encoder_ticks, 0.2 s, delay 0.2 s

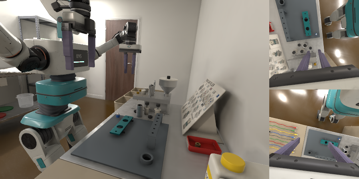R joints 144 55 -105 112 129 -107 58, 331 -252 348, 0 0 -100, 0 100 0, 128. L joints 127 32 -102 99 -58 95 -30, 413 133 292, 0 1 -100, -100 8 0, 36. Torso joints 352. Base. Camera 637 -724 394, -20 95 -24, 97 22 6
3683,2677,854,3318,3519,836,2710,128,3497,2417,887,3174,1386,3126,1706,36,352,0,0,2048

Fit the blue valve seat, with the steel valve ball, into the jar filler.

3683,2678,854,3319,3519,837,2711,128,3413,2339,839,3289,1311,2956,1854,36,353,0,0,2048
